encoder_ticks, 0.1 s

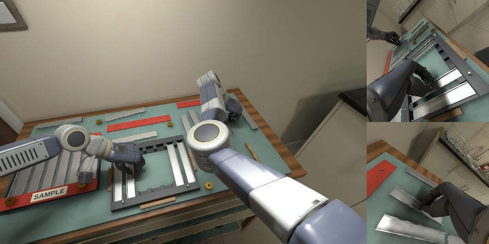R joints -21 75 78 28 -109 -79 88, 658 -250 889, 0 0 -100, 4 -100 0, 0, tips 15 39 125, 24 54 126, 6 54 126, -10 40 66, -22 39 59. L joints 57 85 -109 100 108 -44 -49, 429 143 893, 2 1 -100, -19 98 1, 4, tips 14 -37 125, 24 -55 125, 6 -56 125, -10 -43 56, -22 -42 51. Torso joints 593. Base. Camera 114 -5 1455, 69 -6 -72, -8 -100 0
1804,2900,2930,2369,805,1152,3049,0,15,39,125,24,54,126,6,54,126,-10,40,66,-22,39,59,2695,3012,807,3185,3278,1553,1492,4,14,-37,125,24,-55,125,6,-56,125,-10,-43,56,-22,-42,51,593,0,0,2048

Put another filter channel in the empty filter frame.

1804,2899,2930,2367,805,1152,3051,0,16,50,120,23,49,124,6,48,122,-10,40,63,-21,39,56,2695,3012,807,3185,3278,1553,1493,9,14,-35,125,24,-59,126,6,-58,125,-10,-41,58,-21,-40,54,593,0,0,2048
